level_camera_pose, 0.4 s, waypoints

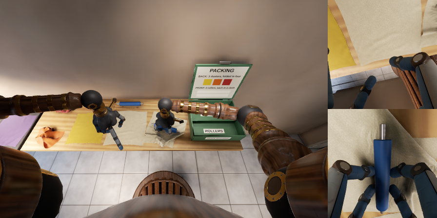R 9 847 405, 0 100 0, -88 0 -47, 46, tips 0 -34 176, 32 2 175, 2 31 175, -32 -2 175. L -304 706 331, 0 100 0, 87 0 50, 49, tips 0 35 179, 146 0 158, 0 -34 179, -146 0 157. Base. Head 0 56. Camera 873, 0 83 56, 100 0 0
R502712351500600500412500453046t500500500i500500500m500500500r500500500 L424676333500600500587500550049t500500500i500500500m500500500r500500500 B500500500 E500500

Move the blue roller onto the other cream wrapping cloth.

R504712354500600500418500443031t500509496i484497492m497485493r516503492 Lt500499500
